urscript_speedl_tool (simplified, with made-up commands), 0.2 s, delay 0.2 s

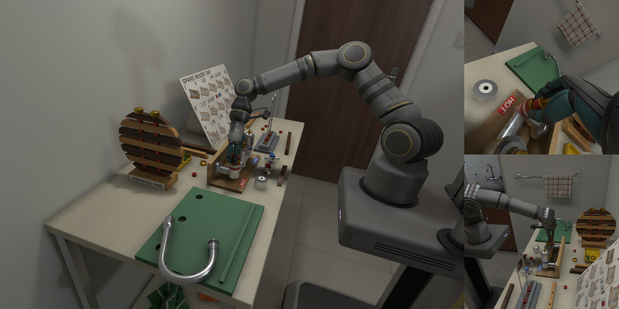R 35 398 689, 0 100 1, -33 1 -94, 22, tips 14 22 104, 20 57 106, 5 56 105. Base. Camera 493, 3 49 87, 100 -6 0

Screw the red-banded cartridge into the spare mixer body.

speedl(in_tool([0.001, 0.002, 0.005, 0.03, 0.02, 1.96]), a=5)
rq_move(231)
set_thumb([0.000, 0.000, 0.000])
set_index([0.000, 0.000, 0.000])
set_middle([0.000, 0.000, 0.000])
set_base([0.000, 0.000, 0.00])
